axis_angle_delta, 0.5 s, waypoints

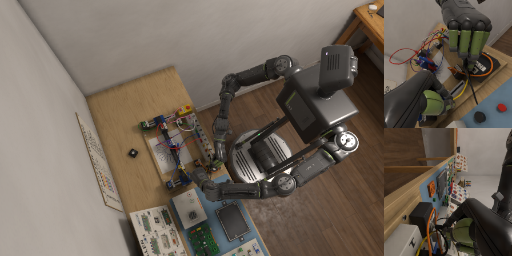R 541 14 80, 75 21 -63, -15 98 15, 0, tips 14 41 126, 17 53 126, 6 44 68, -10 42 60, -22 41 54. L 630 48 80, 15 -1 -99, 10 99 0, 0, tips 15 -40 125, 17 -51 125, 6 -44 64, -10 -42 57, -21 -41 52. Base. Camera 816 264 1424, -19 -33 -92, -90 43 3

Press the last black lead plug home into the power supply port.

right position: -0.1 -0.1 -0.7; rotation: -0.05 1.00 -0.08 2.9; thumb: 0.2 1.2 -0.4; index: 0.2 -1.3 -0.5; middle: 0.0 0.1 -0.4; ring: 0.0 0.1 -0.3; little: 0.0 0.1 -0.3
left position: 0.0 0.0 0.0; thumb: 0.0 -1.0 -0.3; index: 0.1 0.9 -0.3; middle: 0.0 0.0 0.0; ring: 0.0 0.0 0.0; little: 0.0 0.1 0.0
base: 0.0 0.0 0.0
